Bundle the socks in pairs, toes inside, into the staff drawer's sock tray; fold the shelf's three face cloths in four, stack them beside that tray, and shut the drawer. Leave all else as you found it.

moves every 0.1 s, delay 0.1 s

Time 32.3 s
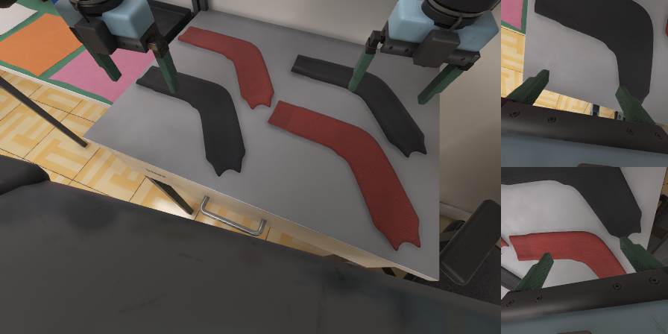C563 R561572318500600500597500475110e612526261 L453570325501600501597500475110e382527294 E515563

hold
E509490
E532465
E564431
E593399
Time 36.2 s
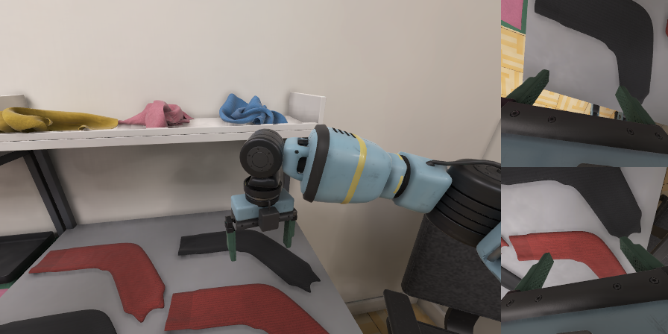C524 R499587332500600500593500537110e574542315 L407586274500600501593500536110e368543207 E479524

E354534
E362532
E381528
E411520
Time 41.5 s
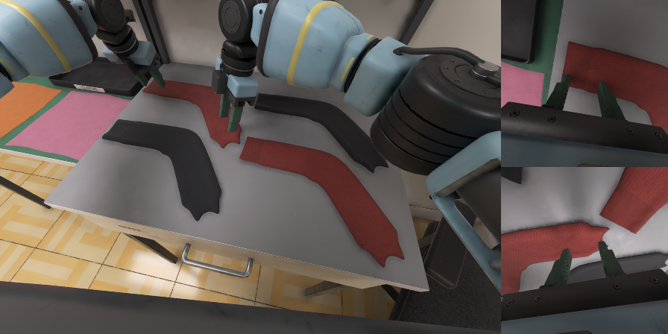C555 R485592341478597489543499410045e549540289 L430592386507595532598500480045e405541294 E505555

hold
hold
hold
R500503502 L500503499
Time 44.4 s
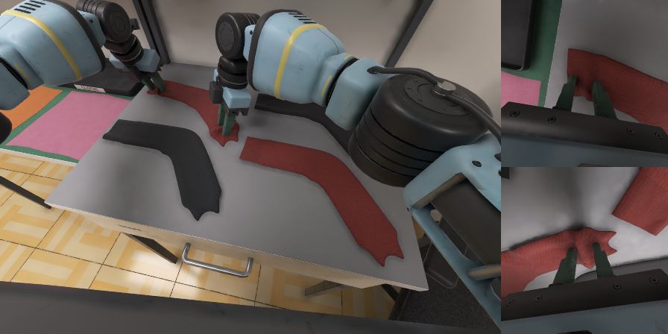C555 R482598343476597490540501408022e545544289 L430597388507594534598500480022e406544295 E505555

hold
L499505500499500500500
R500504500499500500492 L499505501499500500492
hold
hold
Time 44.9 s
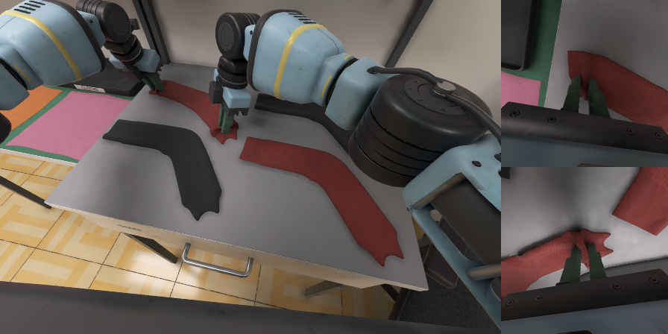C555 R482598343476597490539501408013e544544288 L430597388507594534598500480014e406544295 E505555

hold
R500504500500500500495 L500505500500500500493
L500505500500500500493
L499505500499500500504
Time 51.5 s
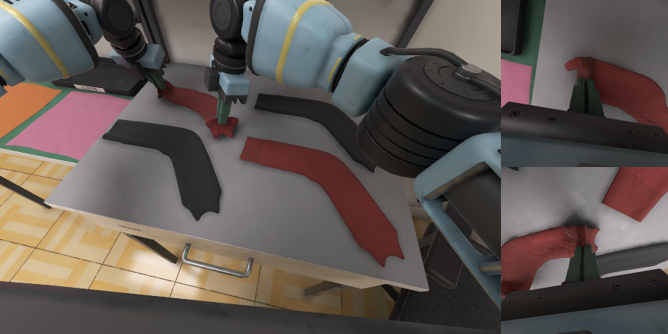C555 R483588341478597490540499408003e546540288 L438589380506594534598501480004e401541292 E505555

R515470481501500497500 L520472480
R521471478501500497500e535481501 L520472481e496484498
R523474476501500496500e536481499 L521473481e499484498
R526478476501500496500e535483498 L522476482e502487499
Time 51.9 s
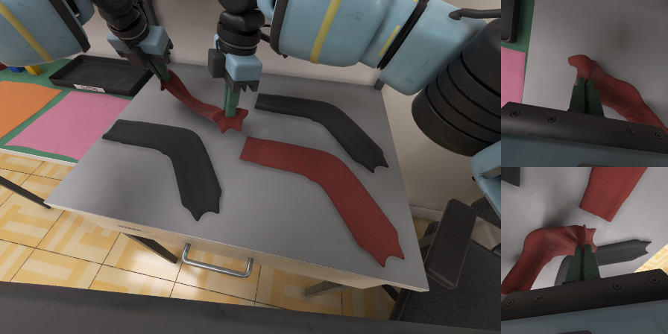C555 R490576332483598493540500408003e559532290 L447577371506594534598500480004e398535291 E505555

R526481477500500497500 L523480483e504490501
R527487479500500497500 L525486484e505492501
R526492482501500497500 L525493485e507495503
R526496484501499497500 L526496486499500500500e510495504
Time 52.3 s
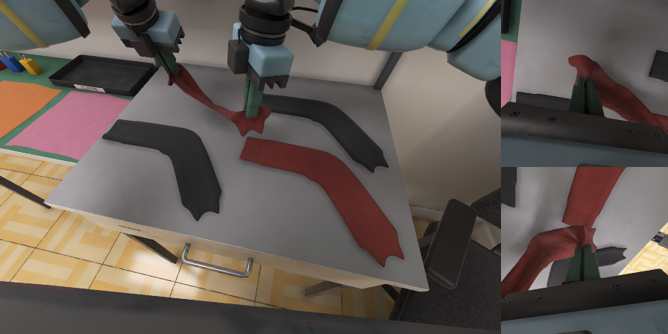C555 R501569323487599494540500408003e573526288 L457569364507594533598500480004e399530291 E505555

R527498484 L528497485498501501500
R528497485500500498500 L529496486
R529499485500500498500 L530499486498501500500
R530498486500499498500 L530499486
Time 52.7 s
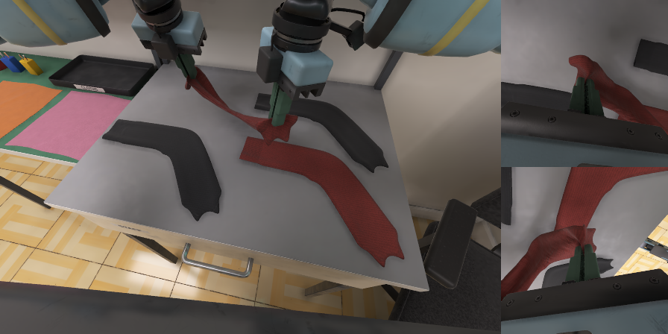C555 R513567316490599496540500408003e586525286 L469568358506595532598501479004e404528293 E505555

R531498485500499498500 L531499486
R532498485501499498500 L533498486499501500500
R533499486501499498500e529497485 L534498487498501500500e525494507
R535499487500500497500 L534499488e526492506
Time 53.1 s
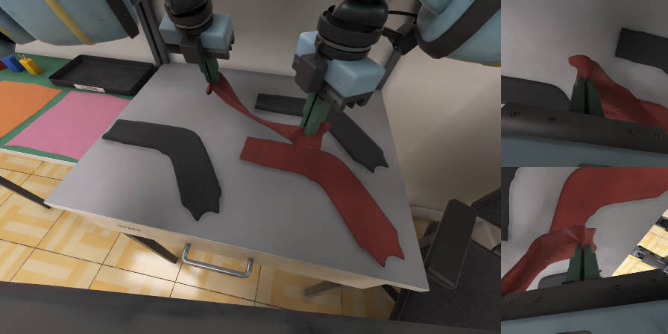C555 R527567310493600497541500409003e599525281 L483567352507595530598500478004e412528296 E505555

R536499487500500497500 L535499488499500501500
R537499488 L536499488499501501500
R538499488501499498500 L538499489499501500500
R539499488501499498500 L539499489499500500500
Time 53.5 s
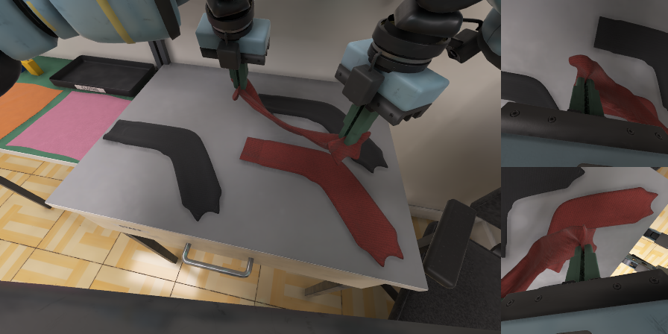C555 R543567305496600498542500409003e611526273 L498567346506596528597501477004e424526298 E505555

R539500489501499498500 L538499490499500500500
R538500491500500498500e515504486 L536499491499501500500e533496500
R535500492500500498500e521501477 L534500492499501500500e531497499
R528500493 L527500494e527498499
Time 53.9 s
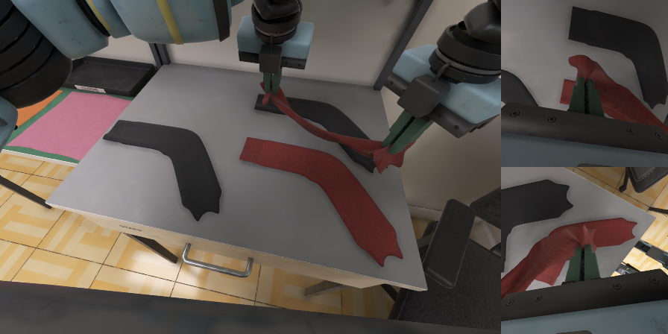C555 R559567301499600499542499409003e623528263 L514567342506596526597501477004e439525299 E505555

R521500495500500499500 L520501496499500500500e519500498
R511499498 L511499498
R503500500
hold
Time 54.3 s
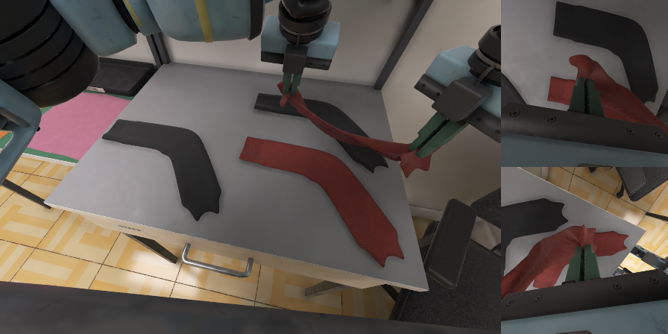C555 R566566299500600499543499410003e629528256 L522567341505597525597501477004e448524298 E505555

hold
hold
hold
hold
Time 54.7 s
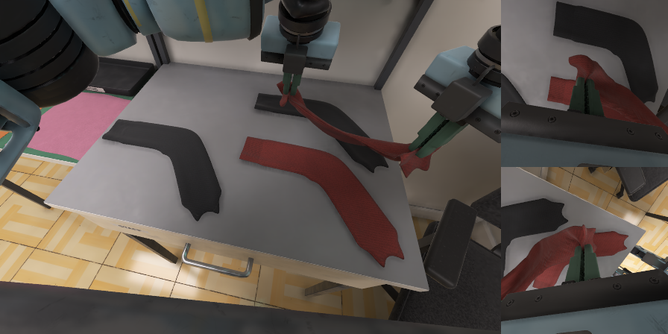C555 R566566299500600499542499409003e629528256 L522567341506597525597500476004e448524298 E505555

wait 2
R498503496 L497503497499500500500
R495507491500500501500 L494506492498500500500
R492512487499500503500 L492510488498500500500
R491515485499500504500 L490514486497500501500
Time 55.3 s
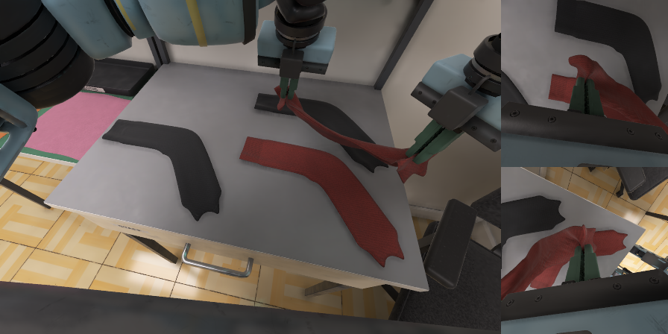C555 R565568296499600499542500409003e629528256 L520568338506597523597500477004e446525299 E505555

R490519484499501504500 L489518485496500501500
R489521485498501504500 L489520485495500501500
R489523486498501504500 L489522487496500501500
R490524488499501504500 L490523489497500501500
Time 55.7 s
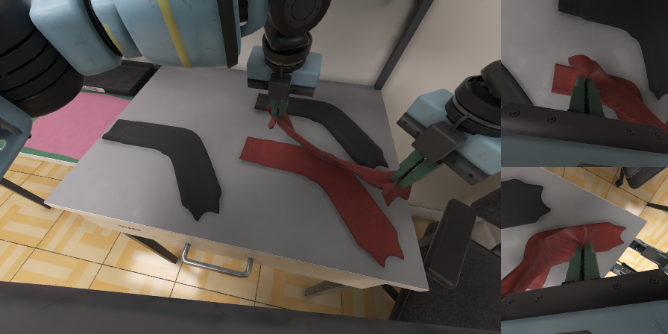C555 R561576290493600497542500409003e631532254 L515576332504598518597500476004e440529300 E505555

R492526490499501504500 L491526490497500501500e489511501
R492527492498501504500 L492527491497500500500e490511501
R493526493498501503500e502509498 L492525492498500500500
R493523493499500503500 L493522493
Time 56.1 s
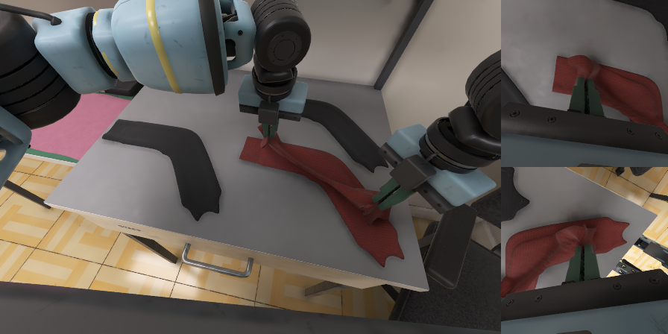C555 R557588285488599495540500408003e632538253 L512587328504599514597500477004e435534300 E505555

R494517494499500503500 L494516494
R496513495 L496513495499500500500
R498507498 L498506498
L499502499
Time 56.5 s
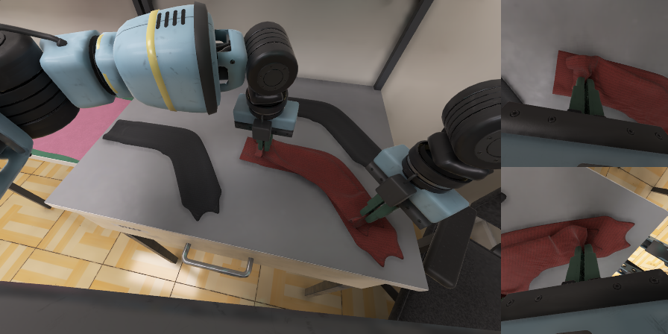C555 R555595283485599493540500408003e633541252 L509594326504599513597500476004e432538300 E505555

hold
hold
R500502500 L500502500
R500504500 L500504500
R500505500 L500505500
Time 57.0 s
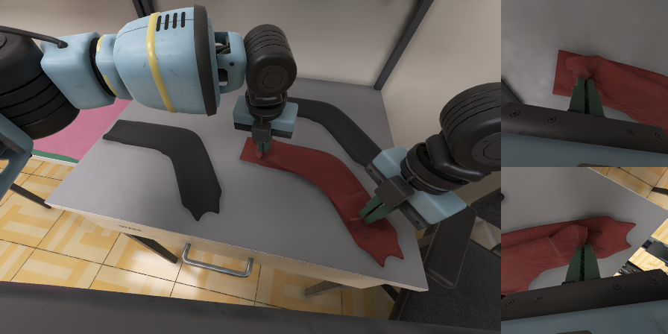C555 R555596283485599493540500408003e633542252 L509595326504599513597500476004e432538300 E505555

R500505500 L500504499
hold
hold
hold
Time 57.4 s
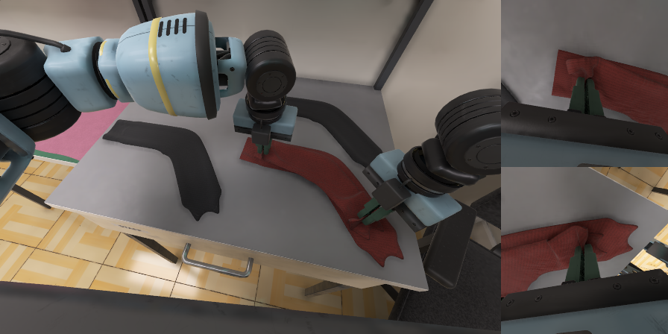C555 R555597283485599493540500408003e633543252 L509596326503599513597500476004e432539300 E505555

R500500499500500500510 L499500501500500500510
R500501497500500501518 L497501502501500500518
R501501495 L495501502
R502500494500500500510 L495500501500500500510
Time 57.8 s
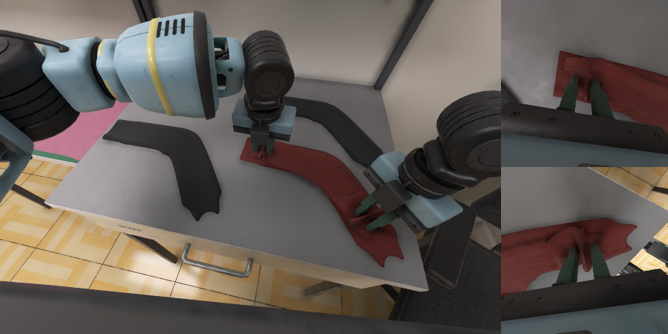C555 R555597282484598493540500408021e633543252 L508596326503599514597500476022e432539300 E505555

R502500495 L494500501
R503500495500500500510 L494500501500500500510
R503500495 L495500501
R502500495500500500506 L495500501500500500506
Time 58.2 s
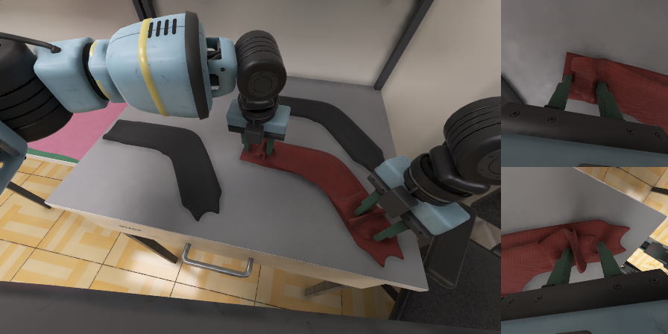C555 R556597280484599494540500408041e634543250 L506596326503599514597500476042e429539300 E505555

R501500495 L495500501
R501500496 L496500501
hold
R501499499 L499499500
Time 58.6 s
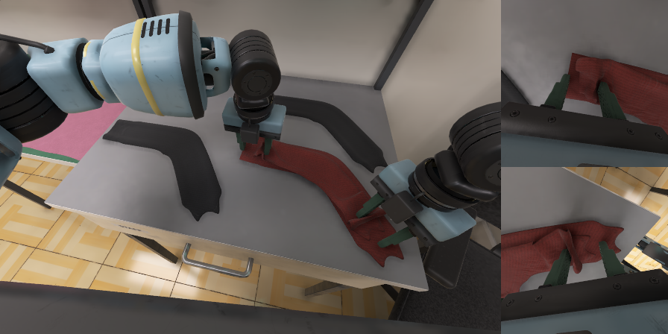C555 R556597278484599494540500408047e635543248 L504596327504599514597500476048e427540300 E505555

R501494499 L499494500
R501488499 L498487501
R500482499 L499479501
R500478499 L499474500
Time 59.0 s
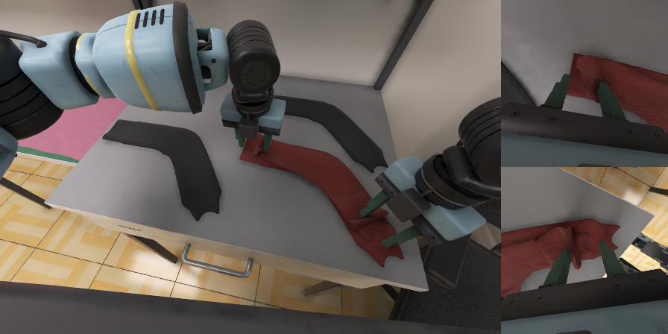C555 R557594278484599494540500408047e635542248 L504592327504599514597500476048e427538300 E505555

R499477499 L500474500
R500478500 L500477500e501485499
R500487500e500491500 L500487500
R500496500 L500495500
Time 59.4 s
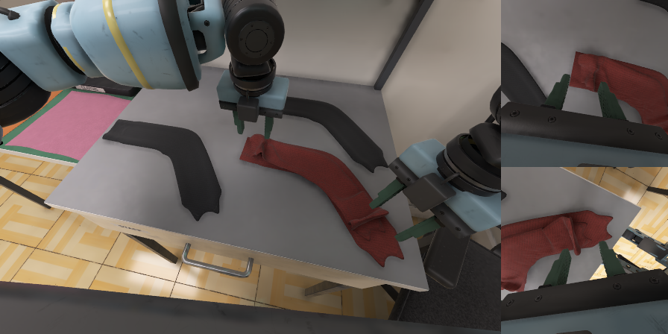C555 R557584278484599494540501408047e635538248 L504582327504599514597500476048e427532299 E505555

hold
hold
R499503501501500496507
R498507502503501493517
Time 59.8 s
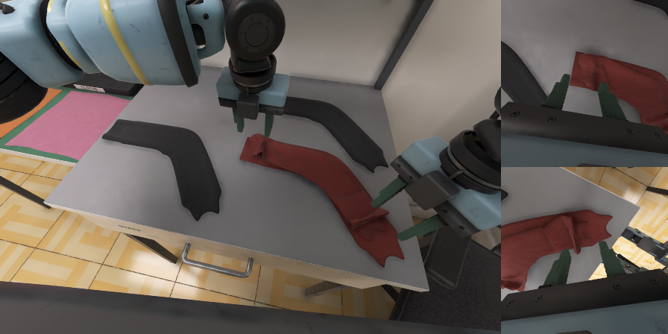C555 R557584278485599494540500408048e635537248 L504581327503599514597500476048e427531299 E505555

R498515503505501490500
R499522502505501489500
R499526501503501492500
R500524500
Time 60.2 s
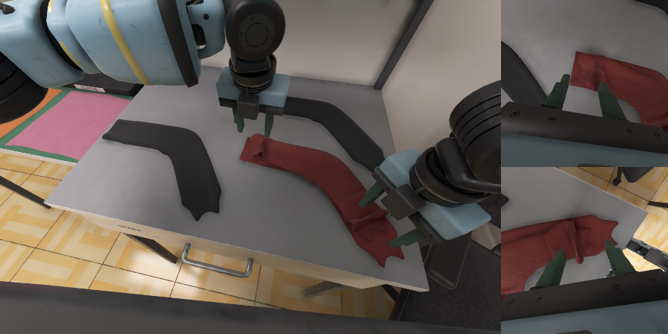C555 R556591278499600500539500408064e631537255 L504581327503599514597500476048e427531299 E505555

R500515500
hold
R500500500
hold
hold
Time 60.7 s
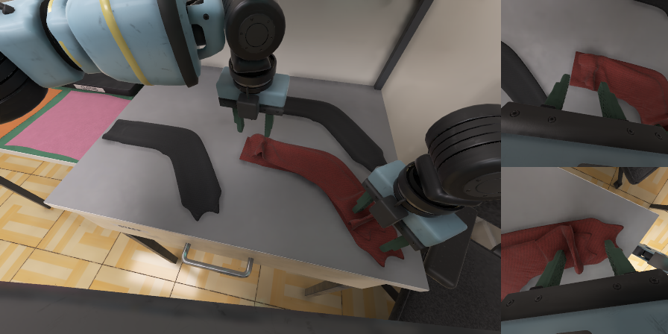C555 R556597278500600500538500408064e630540256 L504581327504599514597500476048e427531299 E505555

R500501500
R500502500
R500503500
R500503500500500500489
R499502502
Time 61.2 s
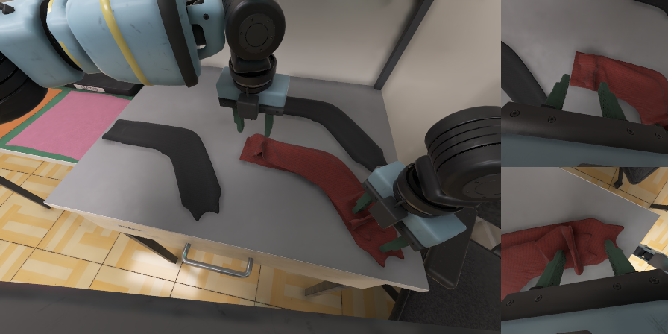C555 R556597278500600500538500408064e630541256 L504581327503599514597500476048e427531299 E505555

R498501504500500500484
R498500505
R498500504499500500490
R498501504
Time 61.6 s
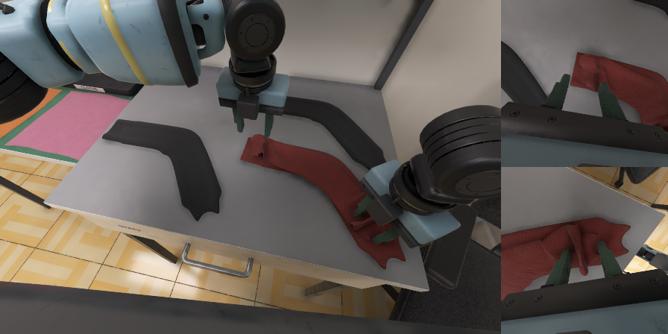C555 R555598280500600501538500408043e630541257 L504581327503599514597500476048e427531299 E505555

R499503505500500500490
R499503505501500500490
R498503504500500500490
R498503505500500500490
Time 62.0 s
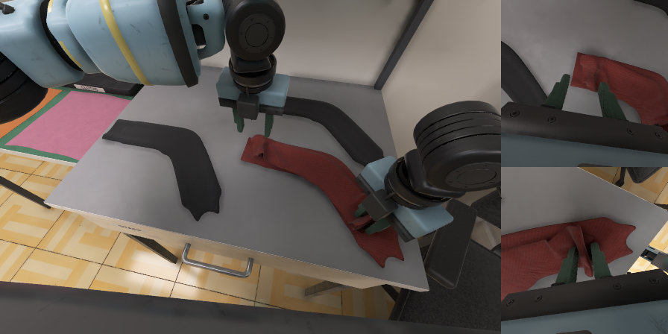C555 R555598282500600500538500408023e629541258 L504581327503599514597500476048e427531299 E505555

R498502505499500500493
R498503505500500500494
R498503504
hold
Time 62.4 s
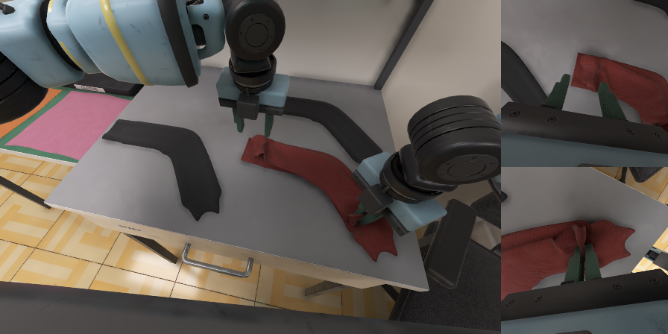C555 R554598284500600500538500408005e628542260 L504581327503599514597500476048e427531299 E505555

hold
R500502501
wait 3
R500499501
R500495502
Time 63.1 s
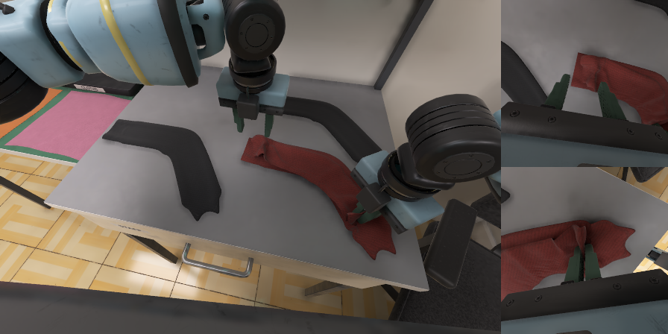C555 R553598284500600501538500408005e627542260 L504581327503599514597500476048e427531299 E505555

R499490503499500500500
R498487504
R498488503
R499491503
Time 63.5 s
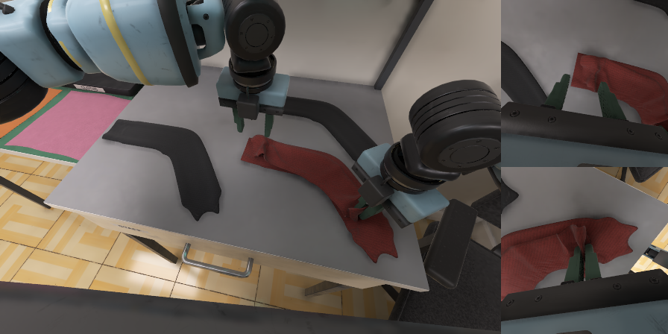C555 R553595286500600499538499408005e626540261 L504581327503599514597500476048e427531299 E505555

R500495502
hold
R500500500
hold
L499500500
R499497502498501499500 L495499501499500500500
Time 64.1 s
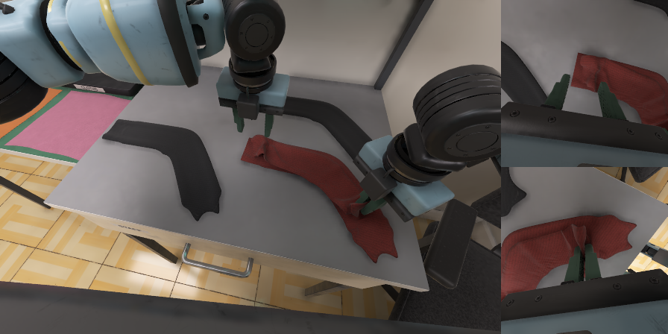C555 R553592286500600500538500408005e626539261 L504581327503599514597500476048e427531299 E505555

R498493504496501499500 L489498502497500501500
R497491507494500498500 L483498503496500501500
R497490510493500497500 L479497502495500501500
R496490512492500496500 L474496502494500502500
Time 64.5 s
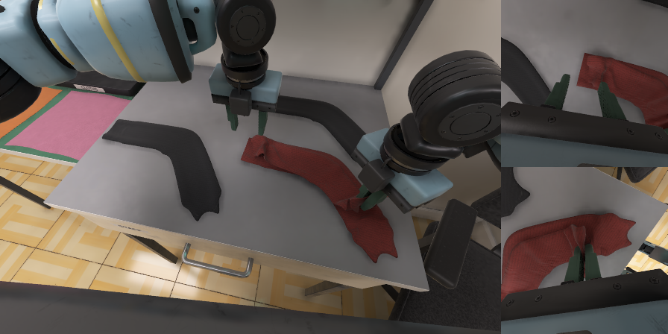C555 R552590288502600494538494408005e624538264 L499581328503599510597500476048e424532299 E505555

R495492513491500496500 L471496503493500502500
R495496514490500496500 L470497503494500501500
R495499515489500496500e478496518 L470497502496500501500e477498493
R494502516488500495500e474493519 L470497502e478496493
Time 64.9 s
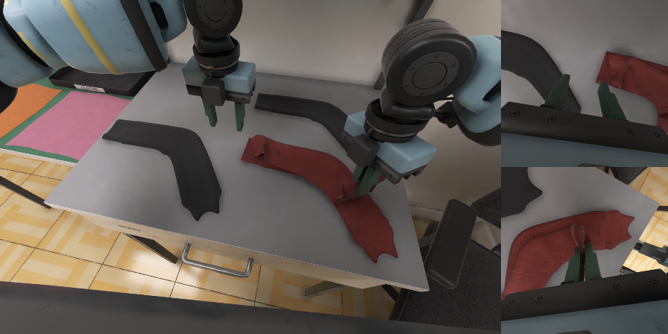C555 R550586294508598481537480409005e616536271 L487579329501600501597500476048e416532297 E505555

R493504517488500495500e470491520 L470497502
R493507517488500495500e470491518 L472498502
R493509516488500495500e469493517 L475499502
R494510514488500495500e469495515 L481499502
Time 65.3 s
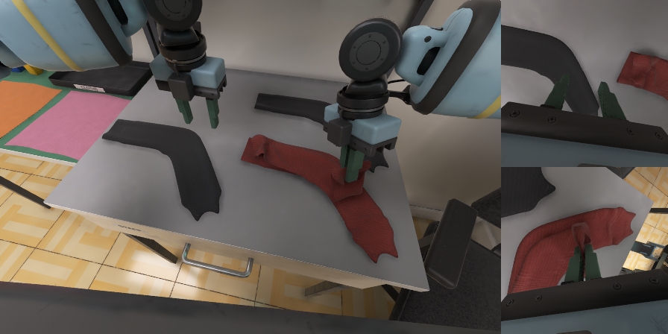C555 R547588301515592463535460415005e604533279 L475578329500600500597500476048e406531294 E505555

R495513511489500496500e471498513 L486500501
R497513509492500496500e476501510 L490500501
R498511506495500497500e483503507 L494501501
R499506503497500499500e492503503 L497500501
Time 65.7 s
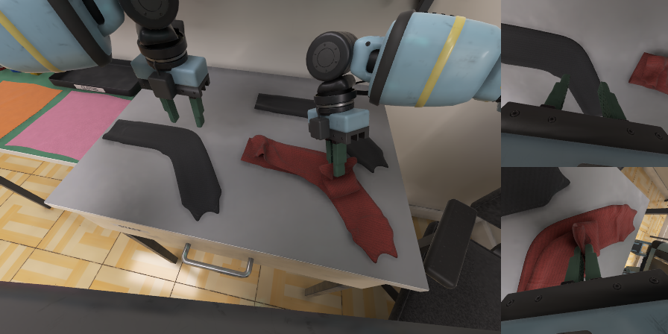C555 R545593306521584449531445422005e592532285 L468578330500600500597500476048e401532292 E505555

Re497500501
hold
hold
R500500500500500500506
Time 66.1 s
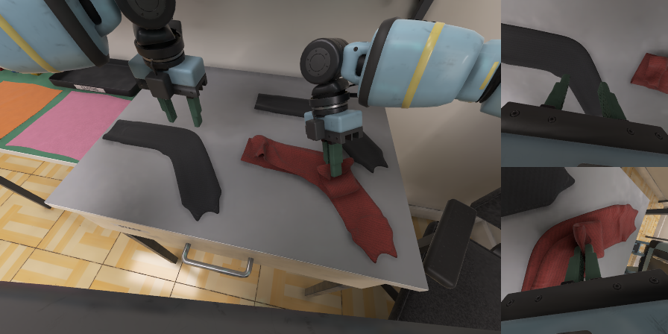C555 R545595307522582447531443424005e589533286 L467578330500600500597500476048e401532292 E505555

R500500500500500500517e499496500
R500499500500499500500e498494500
hold
R500499500
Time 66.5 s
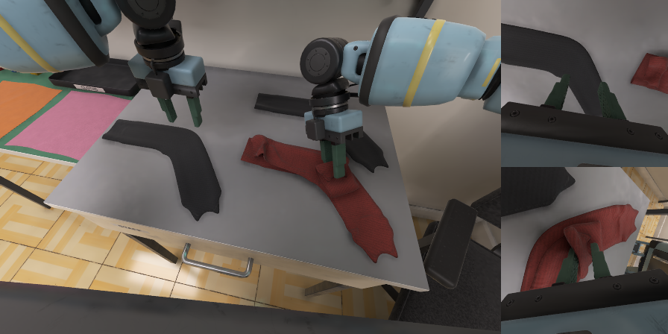C555 R545595307522582447531443424022e589531285 L467578330500600500597500476048e401532292 E505555

hold
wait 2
R498491505e494492501
R496482511500500500504e488483501
R495477512501500501500e488482501
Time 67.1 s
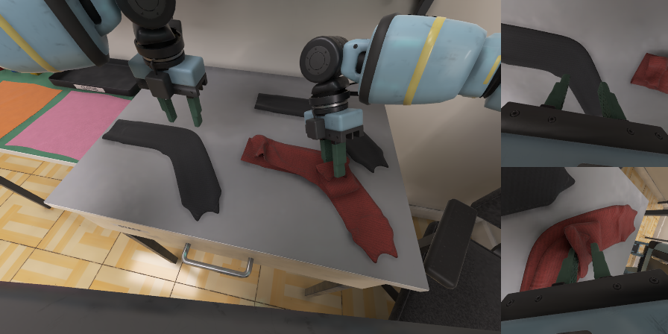C555 R545593307522582447531443424022e588530285 L467578330500600500597500476048e401532292 E505555

R497477508503500501506
R502482497508500503500
R507488484513500505504 L500501499
R512492472515500506500
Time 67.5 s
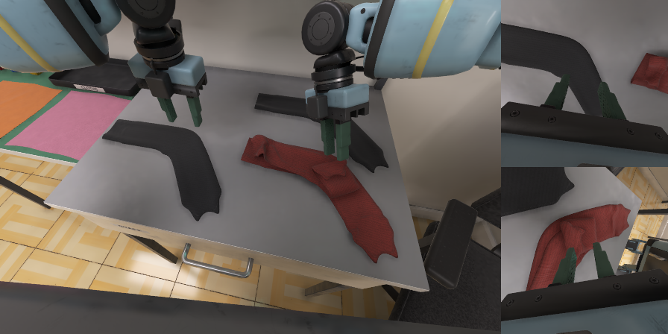C555 R544584310520585452532448421029e588522284 L467578330500600500597500476048e401532292 E505555

R514494465515500507500
R515497463514500507500e548486466
R514500463514501506500e543492466
R514504464513501505500e539499467
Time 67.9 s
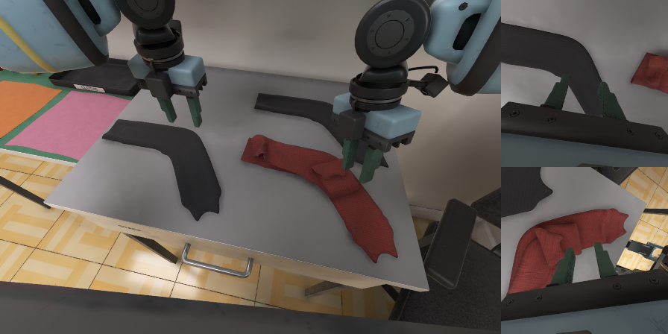C555 R549582296512595472537470412033e608515272 L467578330500600500597500476048e401532292 E505555

R514508465512500505503e537505467
R512511467511500505500e531506469
R510514469510500504500e527509472
R508513475508500503500
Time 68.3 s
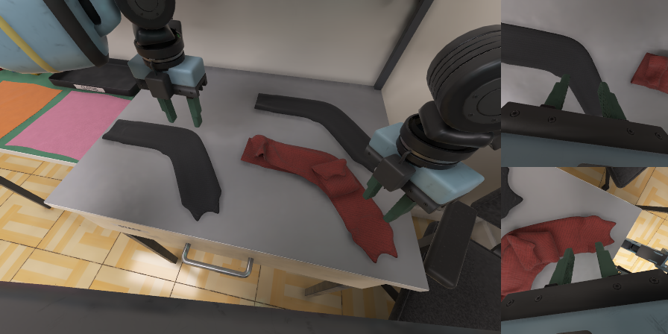C555 R555585281504600491538490408036e624516258 L467578330500600500597500476048e401532292 E505555

R507510481506500503500
R504505490
hold
hold
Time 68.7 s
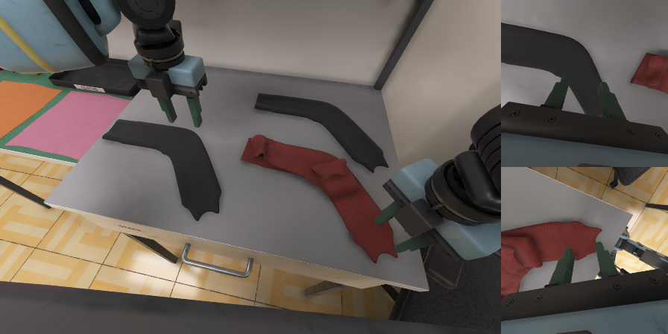C555 R558589273499600500538501407036e631520250 L467578330500600500597500476048e401532292 E505555

hold
hold
R498509502500501500500
R495517504500503499500
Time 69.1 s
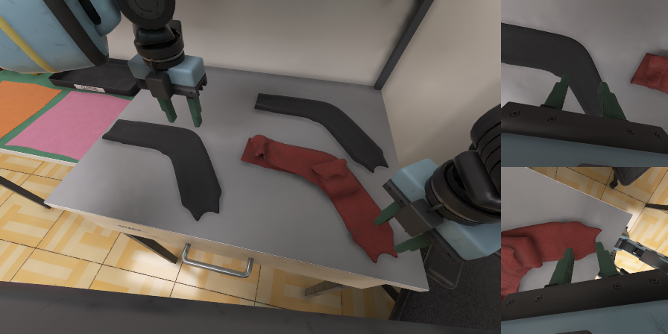C555 R558589273500600500538500407036e631520250 L467578330500600500597500476048e401532292 E505555

R494521505500504499500
R494519504500504500500
R497511502
hold
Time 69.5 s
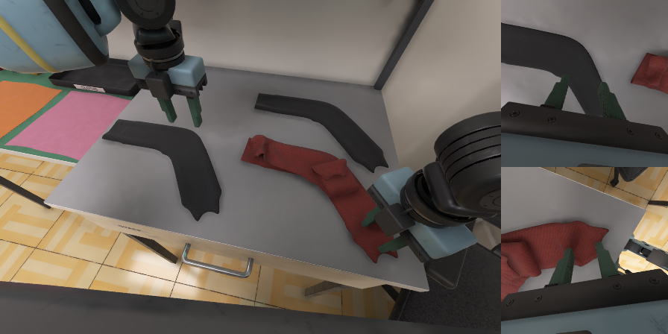C555 R556597275500600500533500406036e629523255 L467578330500600500597500476048e401532292 E505555

R500500500
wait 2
R500501500
R500502500
R500503500
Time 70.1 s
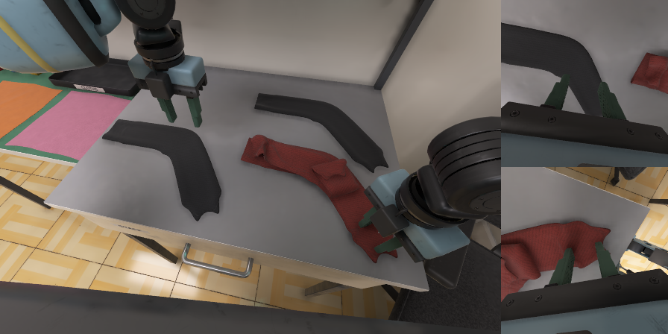C555 R556598275500600500533500406036e628524256 L467578330500600500597500476048e401532292 E505555

R500503500500500500490
R499503501500500500490
R499503502500500500490
R499503503
